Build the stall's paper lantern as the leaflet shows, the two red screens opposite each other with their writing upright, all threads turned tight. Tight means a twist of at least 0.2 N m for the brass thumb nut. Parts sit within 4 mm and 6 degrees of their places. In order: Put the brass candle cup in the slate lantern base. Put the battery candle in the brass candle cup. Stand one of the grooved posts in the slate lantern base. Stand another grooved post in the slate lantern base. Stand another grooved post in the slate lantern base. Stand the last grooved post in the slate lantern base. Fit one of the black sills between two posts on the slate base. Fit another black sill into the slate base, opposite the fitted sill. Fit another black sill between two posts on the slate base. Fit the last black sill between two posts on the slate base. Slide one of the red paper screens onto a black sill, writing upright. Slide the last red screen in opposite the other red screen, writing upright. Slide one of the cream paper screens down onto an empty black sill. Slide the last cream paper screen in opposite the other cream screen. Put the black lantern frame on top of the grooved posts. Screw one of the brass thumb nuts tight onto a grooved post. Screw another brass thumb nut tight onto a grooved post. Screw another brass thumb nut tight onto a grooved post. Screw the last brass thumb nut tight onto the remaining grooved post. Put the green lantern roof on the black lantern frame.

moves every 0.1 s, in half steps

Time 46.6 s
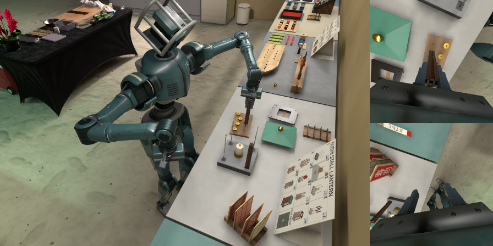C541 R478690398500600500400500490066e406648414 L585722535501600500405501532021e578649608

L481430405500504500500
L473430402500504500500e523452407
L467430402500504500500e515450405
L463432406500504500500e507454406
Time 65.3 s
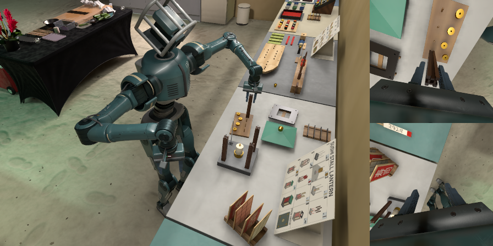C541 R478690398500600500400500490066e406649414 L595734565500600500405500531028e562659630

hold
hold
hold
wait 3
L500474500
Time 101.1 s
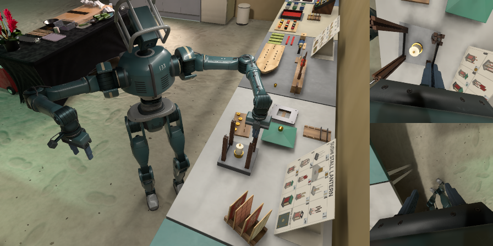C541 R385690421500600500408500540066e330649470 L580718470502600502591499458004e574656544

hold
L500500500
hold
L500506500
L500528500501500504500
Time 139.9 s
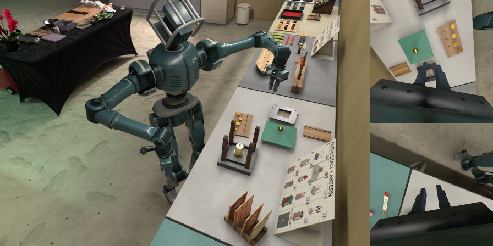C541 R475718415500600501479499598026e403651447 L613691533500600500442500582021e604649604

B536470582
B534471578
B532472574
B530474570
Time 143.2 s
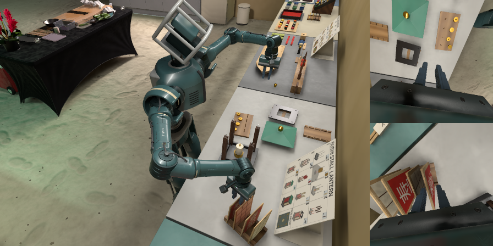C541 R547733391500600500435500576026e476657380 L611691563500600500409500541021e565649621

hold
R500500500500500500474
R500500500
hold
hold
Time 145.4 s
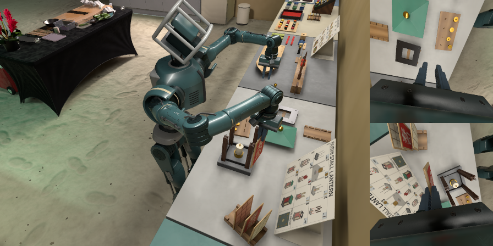C541 R572678430500600499419501559004e505633394 L611691563500600500409500541021e565649621

R535448610500484500500
R531462620500484500500
R524476624502482500500e560474570
R517492619502482500500
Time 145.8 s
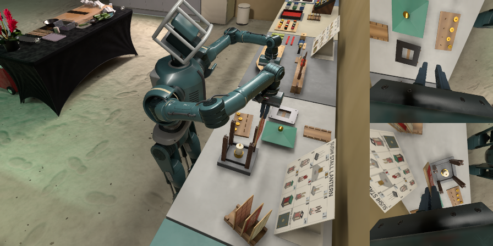C541 R578671456500600500412500548004e519626408 L611691563500600500409500541021e565649621

R513504608500486500500
R506524576500490500500
R503534539
R502526513502498498500
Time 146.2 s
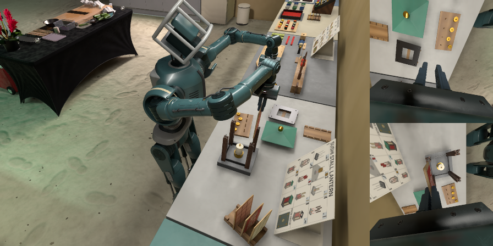C541 R580675470500600499410500543004e527626417 L611691563500600500409500541021e565649621

R502510502
hold
hold
R498514498
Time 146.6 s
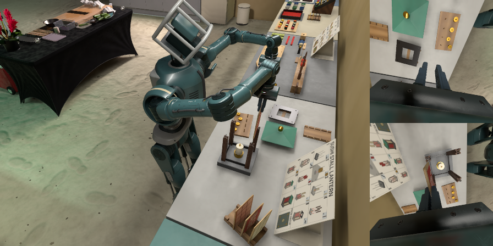C541 R580676470500600500409500542004e527627417 L611691563500600500409500541021e565649621

R499528496
R498532498
R498526500
R498522500
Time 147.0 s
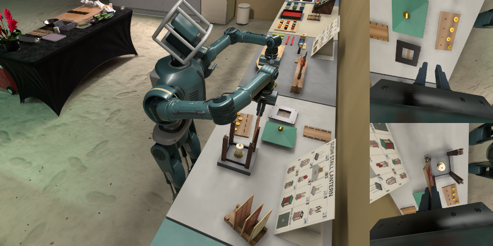C541 R579682469500600500409500542004e527630415 L611691563500600500409500541021e565649621

R500516500
R500514500
R500514500
R500510500
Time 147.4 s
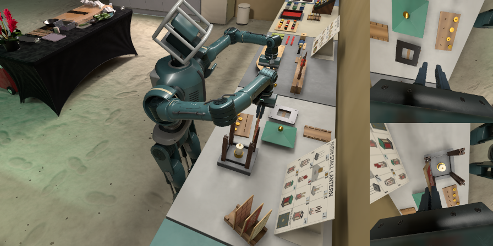C541 R579685469500600500409500542004e528631415 L611691563500600500409500541021e565649621

hold
hold
R500522500
R500546500
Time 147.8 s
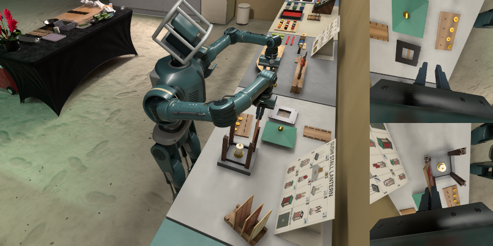C541 R579689469500600500409500542004e528632415 L611691563500600500409500541021e565649621

R500566500
R500574500e509526498
R498578500
R498580500
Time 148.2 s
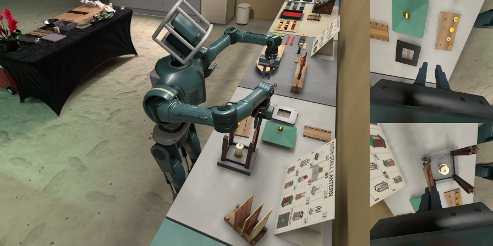C541 R579704469500600500409500542004e530638414 L611691563500600500409500541021e565649621

R500580500
R500578502
R500562502
R498544500
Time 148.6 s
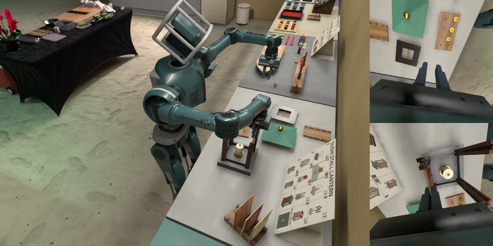C541 R579719469500600500409500542004e532646414 L611691563500600500409500541021e565649621

R500528500
R500522500
R500512500
hold
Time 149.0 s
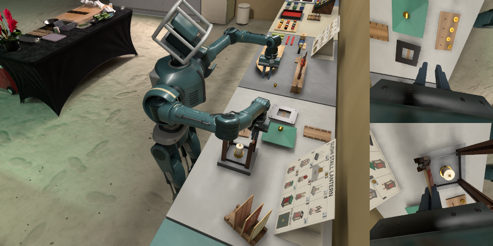C541 R579722469501600500409501542004e532648414 L611691563500600500409500541021e565649621

hold
R500504498
R500502498500502500517
hold
hold
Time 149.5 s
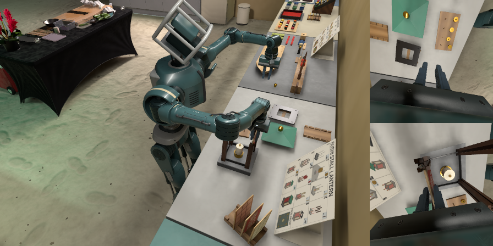C541 R579722469500600500410501543013e532648414 L611691563500600500409500541021e565649621

hold
R500494500
R500476500
R499454496500500500505
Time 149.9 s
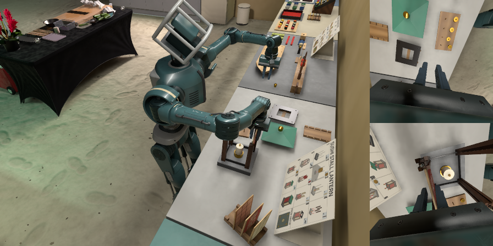C541 R579719469501600500410501543025e532647414 L611691563500600500409500541021e565649621

R492440476500502500500
R482434452500506500500
R473436424500510502500
R467442404500512502500e430468436
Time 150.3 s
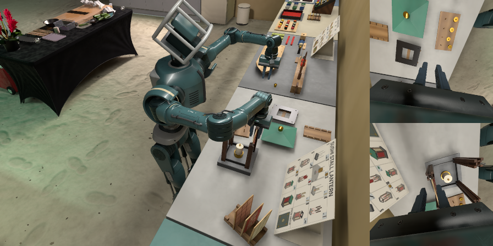C541 R575706457500600500412500548026e524641406 L611691563500600500409500541021e565649621

R465452392500514500500e421476434
R464464388500516500500e418488438
R468478386500516502500e421500445
R473490381500516502500e427508454
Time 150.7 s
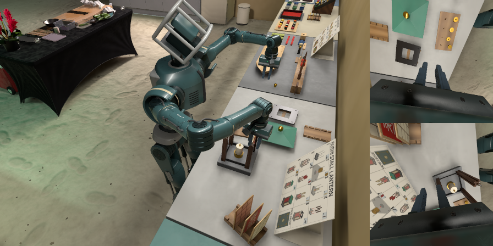C541 R568699433500600500418500557026e507638393 L611691563500600500409500541021e565649621

R477506380500516502500e430516459
R479520382500516500500e437522466
R483536383498516500500e446528472
R487548386498516500500e455530478
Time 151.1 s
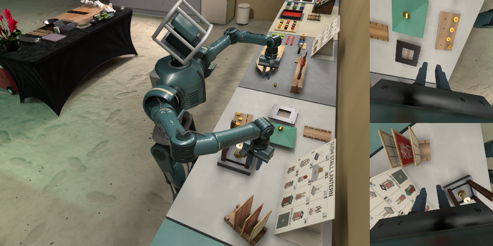C541 R563704408500600500425500567026e493643385 L611691563500600500409500541021e565649621

R490554390500514500500e466528484
R489558392500512502500e476530487
R491560395498512500500e485530491
R492558403498510500500e491526494
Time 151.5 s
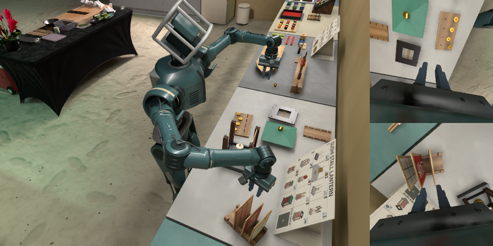C541 R561716385500600500432500573026e488649382 L611691563500600500409500541021e565649621

R492548421498508500500e494520497
R494534444500506500500
R497518471
hold
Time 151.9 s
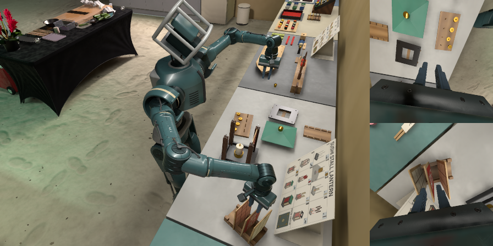C541 R560723375499600501435499576026e487652382 L611691563500600500409500541021e565649621

hold
hold
hold
R502518500498502498500
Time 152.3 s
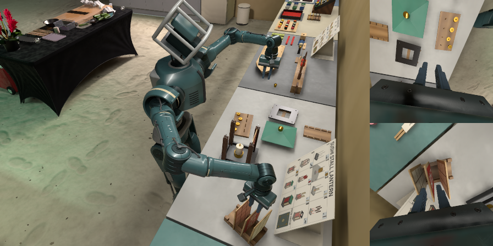C541 R560723375500600500435500576026e487652382 L611691563500600500409500541021e565649621

R504536499
R502548498500502500500
R502544500
R500530502
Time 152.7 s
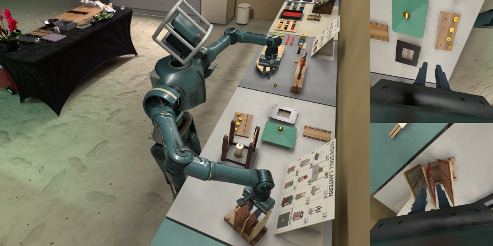C541 R560732375500600500435500576026e489656382 L611691563500600500409500541021e565649621

hold
hold
R500498500500500500474
hold
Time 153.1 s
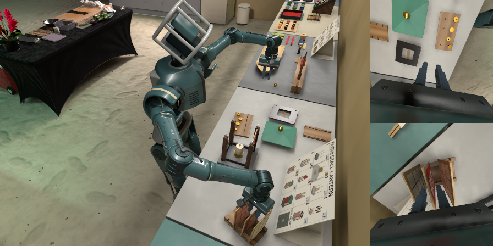C541 R560732375500600500435500576021e489656382 L611691563500600500409500541021e565649621

hold
hold
hold
hold
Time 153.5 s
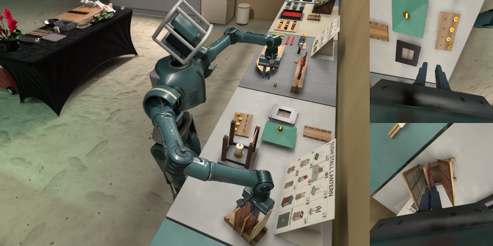C541 R560732375500600500435500576004e489656382 L611691563500600500409500541021e565649621

hold
hold
R500478500
R500454500
R500428500
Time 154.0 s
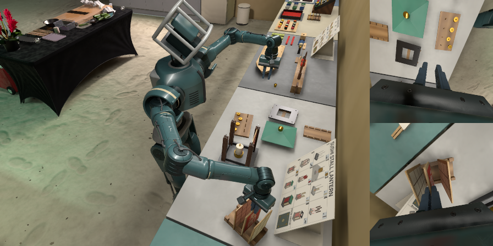C541 R560726375500600500435500576004e488655382 L611691563500600500409500541021e565649621

R500412500
R500394500e489458502
R500380502
R498374510500498500500
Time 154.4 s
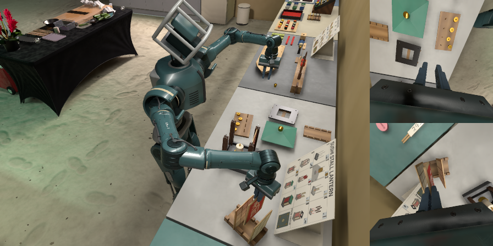C541 R560703376500600500435500576004e485647382 L611691563500600500409500541021e565649621

R498378524500496500500
R494398554500494500500
R492420586500490502500
R490450610500488502500e501470508
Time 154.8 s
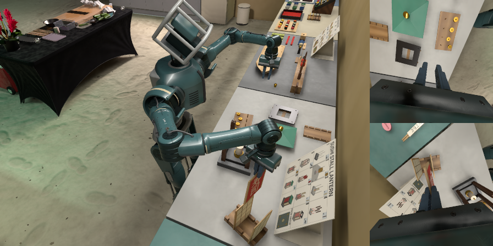C541 R559683389501600499431501573004e485639384 L611691563500600500409500541021e565649621

R488472620500486500500e504472509
R487484626502486500500
R487486628502486500500
R487486628502486500500
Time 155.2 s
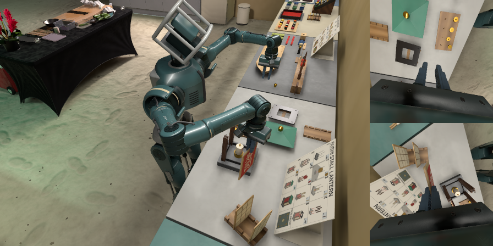C541 R556679416501600499424501565004e487634386 L611691563500600500409500541021e565649621

R488486630500486500500
R489486628500486500500e547468529
R489486628502486500500e550462536
R489486628502486500500e555462543
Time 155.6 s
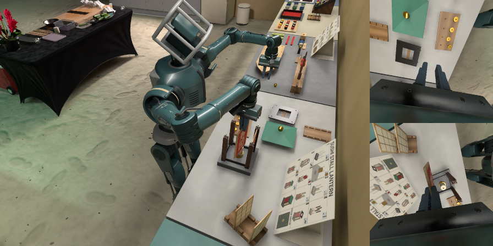C541 R554675443501600499418501557004e497627392 L611691563500600500409500541021e565649621

R487486628502486500500e560464552
R489486628502486500500e562464558
R489486626502486500500e563464567
R490488622502488500500
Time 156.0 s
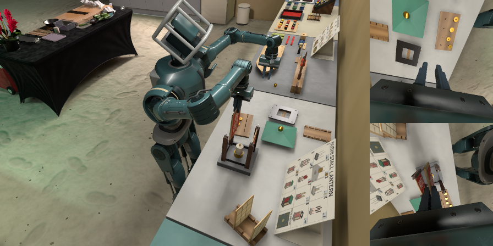C541 R551672469501600499412501548004e510619404 L611691563500600500409500541021e565649621

R490492610502488500500
R492510576500492500500
R497528540500496498500
R499524514502498498500
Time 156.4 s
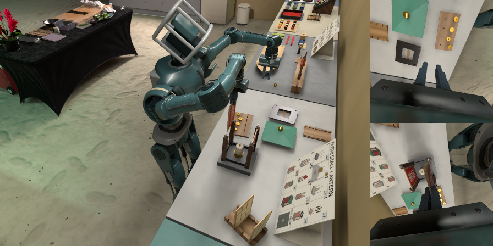C541 R550675484501600499410502544004e519616416 L611691563500600500409500541021e565649621

R500510502
hold
hold
R500512500
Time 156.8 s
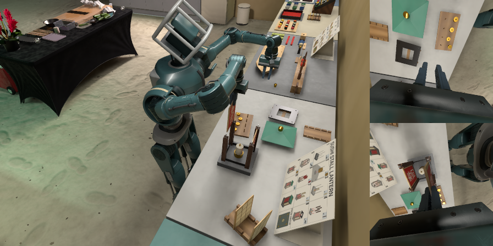C541 R550676484502600500410502543004e519617415 L611691563500600500409500541021e565649621

R500524500
R500528500
R500524502
R500518500
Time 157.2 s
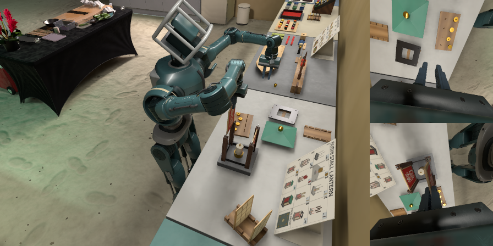C541 R550681484501600500410502543004e521619415 L611691563500600500409500541021e565649621

R500514500
R500512500
R500512500
R500508500
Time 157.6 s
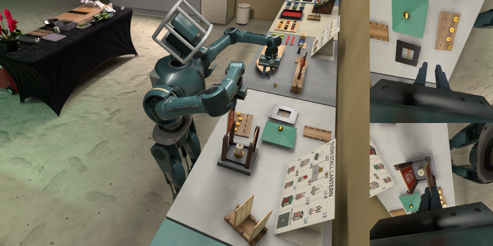C541 R550684484501600500410502543004e521620415 L611691563500600500409500541021e565649621

hold
hold
R500524500
R500548500500500502500e510514500
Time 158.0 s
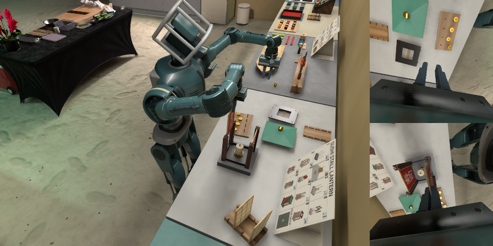C541 R550688484501600499410501543004e522621415 L611691563500600500409500541021e565649621

R500566498e516522503
R502572498e518528501
R500578500e522534502
R500580500e522534504
